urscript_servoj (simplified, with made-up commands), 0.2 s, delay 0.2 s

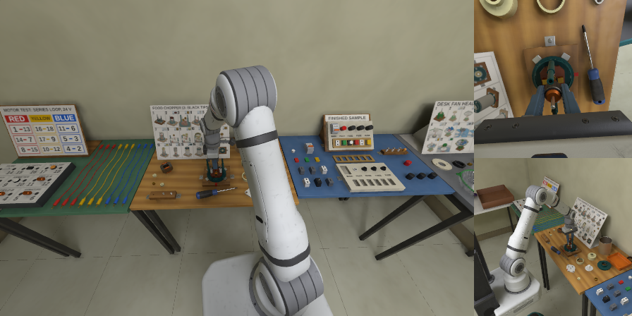R joints -13 32 104 0 44 113, 577 117 102, 0 0 -100, -98 17 0, 28. Torso joints 477. Base. Camera 3 133 710, 69 -15 -71, -21 -98 0
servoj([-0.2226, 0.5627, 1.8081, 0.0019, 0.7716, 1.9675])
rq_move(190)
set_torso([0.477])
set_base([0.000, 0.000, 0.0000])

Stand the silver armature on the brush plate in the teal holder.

servoj([-0.2225, 0.5763, 1.8103, 0.0020, 0.7551, 1.9673])
rq_move(255)
set_base([0.000, 0.000, -0.0002])
